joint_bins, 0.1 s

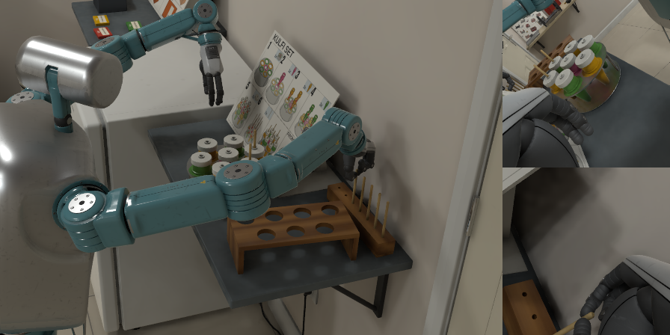R joints 126 30 -100 51 102 -57 1, 775 -247 113, 6 2 -100, 94 33 6, 0, tips 18 36 106, 19 53 108, 6 43 70. L joints 118 33 -74 47 119 -104 -74, 630 246 133, 0 0 -100, 18 98 0, 54, tips 15 -12 124, 22 -81 125, 4 -81 125. Torso joints 112. Base. Camera -169 -1404 1055, 42 74 -53, 88 -48 3

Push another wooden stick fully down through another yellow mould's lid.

130 127 129 125 129 125 127 0 128 128 128 128 128 128 128 128 128 128 128 128 128 128 128 128 145 128 128 128 128 128 128 128 128 128 128 128 128 128
